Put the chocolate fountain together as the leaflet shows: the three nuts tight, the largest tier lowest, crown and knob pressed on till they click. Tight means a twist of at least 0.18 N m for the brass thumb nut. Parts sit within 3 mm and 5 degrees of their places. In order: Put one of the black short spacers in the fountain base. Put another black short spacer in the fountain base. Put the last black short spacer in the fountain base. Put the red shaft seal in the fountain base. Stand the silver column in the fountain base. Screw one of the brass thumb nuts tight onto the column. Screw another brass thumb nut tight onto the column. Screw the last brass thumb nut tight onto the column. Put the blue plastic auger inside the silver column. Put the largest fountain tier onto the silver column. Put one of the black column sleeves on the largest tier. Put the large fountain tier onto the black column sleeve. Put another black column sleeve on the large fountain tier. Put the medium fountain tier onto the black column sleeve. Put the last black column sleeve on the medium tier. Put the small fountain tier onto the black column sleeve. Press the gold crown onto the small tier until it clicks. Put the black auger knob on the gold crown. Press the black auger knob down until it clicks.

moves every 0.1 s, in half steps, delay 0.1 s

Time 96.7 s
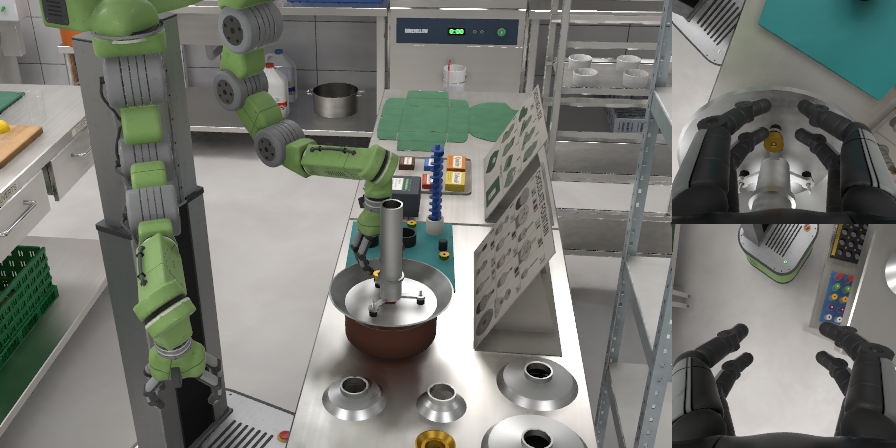C530 R428747535497594534599499511074t518455647i518545647m482545646r482455647e411685589 L516758660499600504593499537027t518521647i518479646m482479646r482521646e461704710

L468504478498500501500m500501500e489504501
L486508474493500499500m500497501
L503510474489500496500
L511508466489500496500r500496500
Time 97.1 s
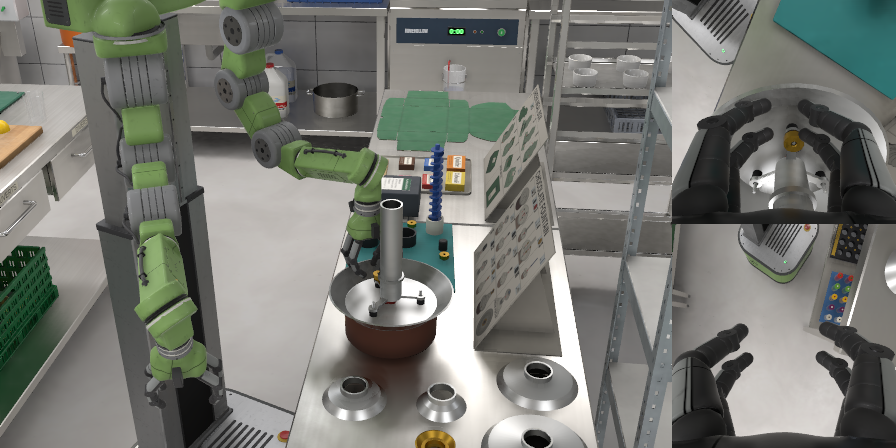C530 R428747535497594534599499511074t518455647i518545647m482545646r482455647e411685589 L513760655501600500593499538027t518521647i518479646m482479646r482529647e459705710

L509506463490502498500r500491499
L517500475493502499500r500488499
L531498495r500488498
L535498514r500496499
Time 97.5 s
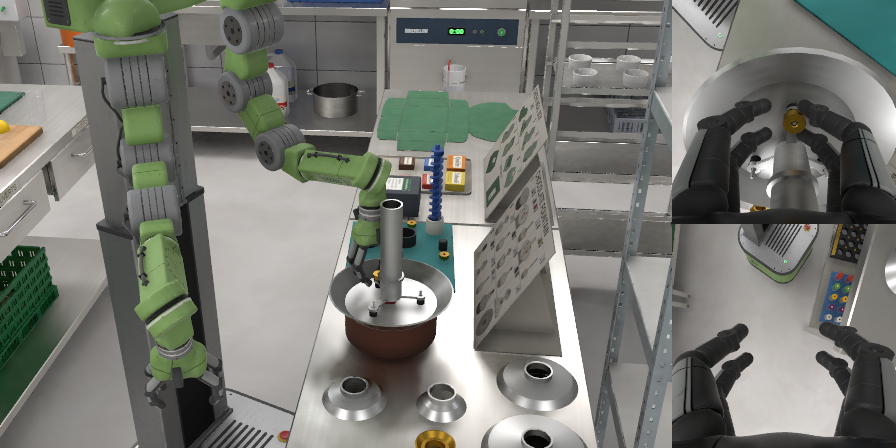C530 R428748535497594534599499511074t518455647i518545647m482545646r482455647e411685589 L518761649502600496593500537027t518521647i518479646m482479647r482520647e462705707

L531498525500500500500r500501500
L512498532503500501500
L492498535505500502500r500503500
L485496540510500502500
